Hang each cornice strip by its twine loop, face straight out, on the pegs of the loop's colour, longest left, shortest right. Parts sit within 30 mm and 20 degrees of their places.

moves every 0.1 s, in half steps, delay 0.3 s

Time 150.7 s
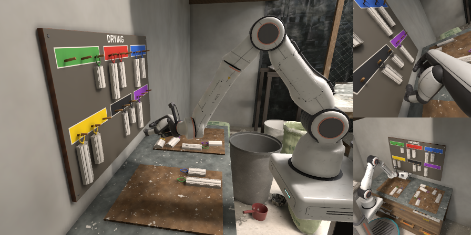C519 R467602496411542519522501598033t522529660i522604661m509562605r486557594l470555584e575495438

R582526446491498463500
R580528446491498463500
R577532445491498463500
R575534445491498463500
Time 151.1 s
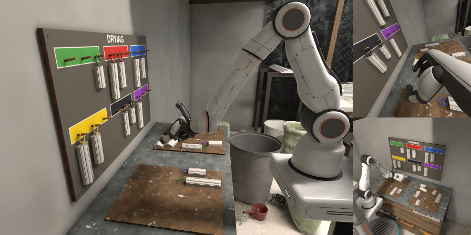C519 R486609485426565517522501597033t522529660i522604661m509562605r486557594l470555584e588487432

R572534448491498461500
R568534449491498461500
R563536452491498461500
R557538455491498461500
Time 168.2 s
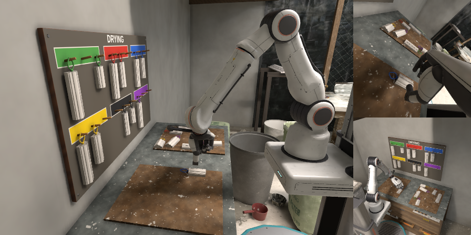C519 R520633477500600500519500598032t522529660i522604662m509562605r486558594l470555585e586491450

hold
R501512504
R501526506
R501540504
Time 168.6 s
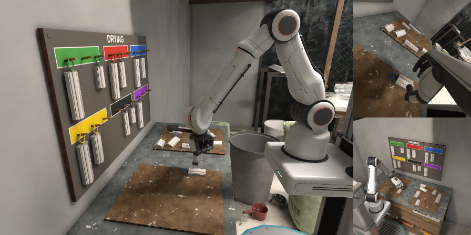C519 R520633477500600500519500598032t522529660i522604662m509562605r486558594l470555585e586491450

R500544502
R502548501
R502546501
R502538501
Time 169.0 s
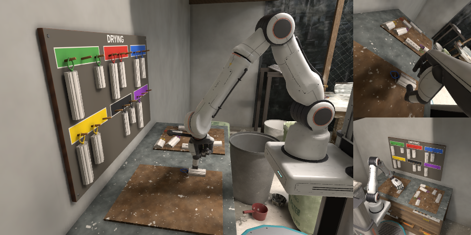C519 R520641478501600500519500598032t522529660i522604662m509562605r486558594l470555585e581495450

R502526501
R502514500
hold
hold
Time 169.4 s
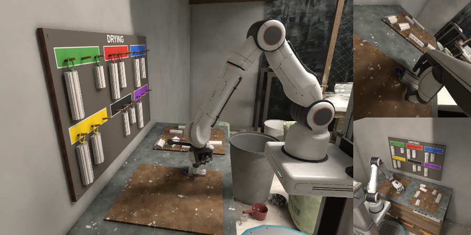C519 R520650478501600500519500598032t522529660i522604662m509562605r486558594l470555585e575499450

hold
R502502501t501502496i501497495
Rt502508495i502492494
R502504501t502511496i502489496
R500504502t500500501i500500501
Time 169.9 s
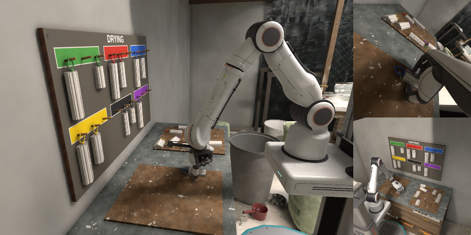C519 R520650478500600500519500598031t522530659i522603661m509562605r486558594l470555585e574500449

R500504500t500501501i500499500m500500497r500500497l500501497
R502504500t500506500i500495499m500499495r500500496l501500496
Rt501508499i501493498r500500496l501500496
Rt502510495i502491495m500500495r500500496l501501496
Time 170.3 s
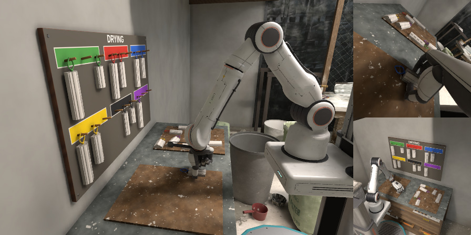C519 R520651478500600500519500598027t523533657i523599658m509562604r486558593l470556584e573500449

Rm500500495r500500496l501501496
Rt501509495i501491496m500500496r500501496
R500496502m500500496r500501496l500501497
R499480504i501492498m500500496r499501496l500500497
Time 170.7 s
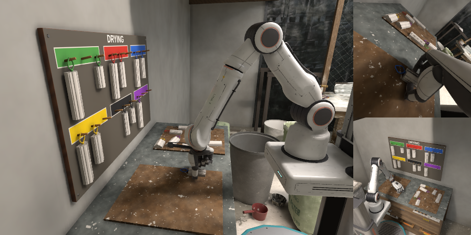C519 R520651478500600500519500598024t524535655i524598656m509561597r486557587l471557578e573500449

R496460509m500500496r499501496l500501497
R490440519500500502500t500508498m500501497r499501497l500501497
R480426529501500506500
R475416541502500518500m500502498r500502498l500501499
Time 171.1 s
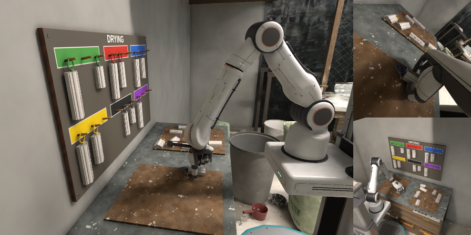C519 R519648479500600500519500598024t524535654i524599656m509561592r486558582l470557575e576498450

R474416547505498528500
R476416553506498534500
R474420554506498534500
R472422556506498534500
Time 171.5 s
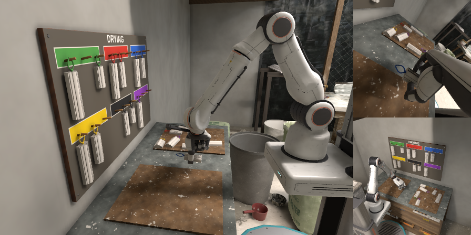C519 R513630487488599502519501598025t523535655i524599656m509563590r486560580l469559573e588490454

R471422560506500534500
R473424560506500534500
R472424562508500533500
R472428562507500531500
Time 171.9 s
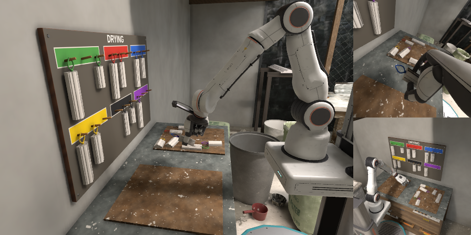C519 R506613499464593504517502599025t523535655i524599656m509563589r486560580l469559573e603484457

R470428565505500532500
R471428567505498532500
R473430566507500529500
R472430571507500531500
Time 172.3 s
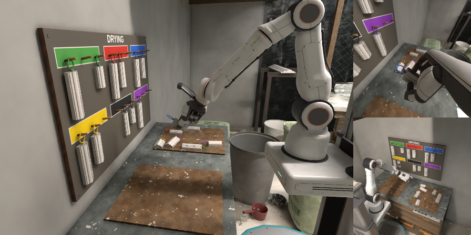C519 R498597513443582507516502599025t523535655i524599656m509563589r486560580l469559573e612482459

R472430571505500532500
R472432572505500532500
R472432572506500534500
R474436572506500534500
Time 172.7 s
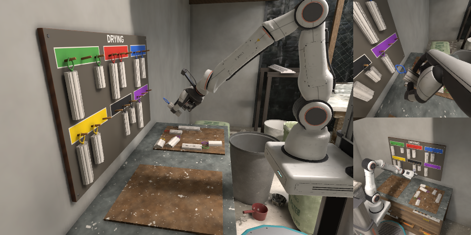C519 R491581528427568509514502599025t523535654i524599656m509563589r486560580l469559573e615481460

R476436572505500532500
R475436574506500534500
R476440572506500534500
R476442573506500534500
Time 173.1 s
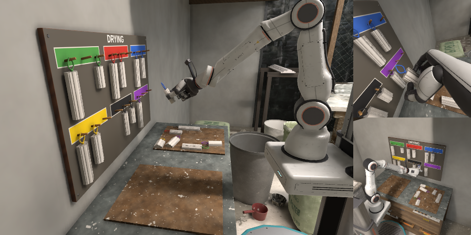C519 R484566544413549510512501599025t523535654i524599656m509563589r486560580l469559573e614481464

R477442575506498535500
R478442579505498538500
R478444579505500538500
R478444579506500534500
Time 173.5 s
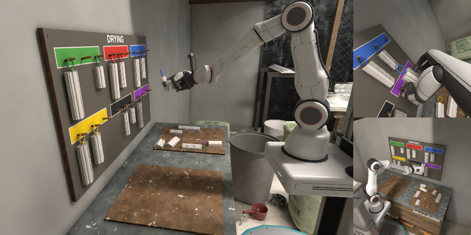C519 R478552560404527510511500599025t523535654i524599656m509563589r486560580l469559573e608484470

R476444582505500528500
R477442584502500516500
R477442584502502508500
R477446577
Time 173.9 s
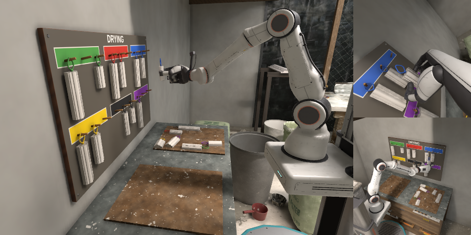C519 R473539577401503510509500600025t523535654i524599656m509563589r486560580l469559573e600489481

R476456570
R473470550
R475482533
R485492514
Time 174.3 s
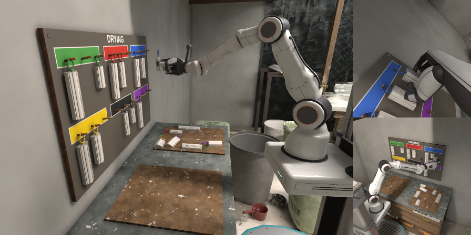C519 R467528594400500509509499600025t523535654i524599656m509563589r486560580l469559573e596494488

hold
hold
Rt501508498i501491496r499501499
hold
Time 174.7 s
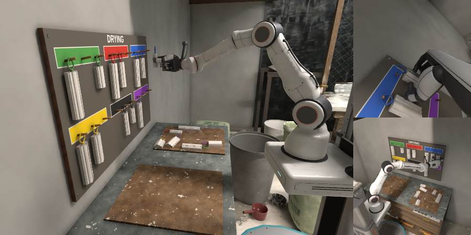C519 R463525599401500510510499599025t523535654i524599656m509563589r486560580l469559573e593496491

hold
R501496496
R501496494
hold
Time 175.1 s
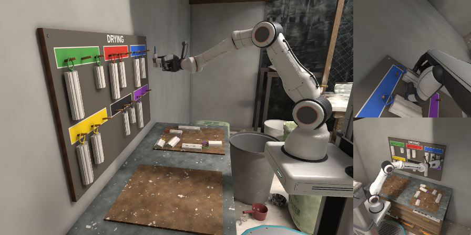C519 R463525599401500510510499599025t523534655i524598656m509563589r485561579l469559572e593496491

hold
hold
R490498500
R476500504498498500500
R468502505
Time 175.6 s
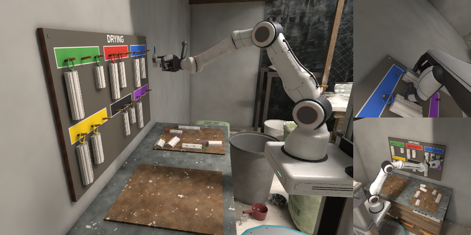C519 R463525598401500510510499599025t523534655i524598656m509563589r485561579l469559572e593496491

R468500505
R468502504
R469508501
R482516500
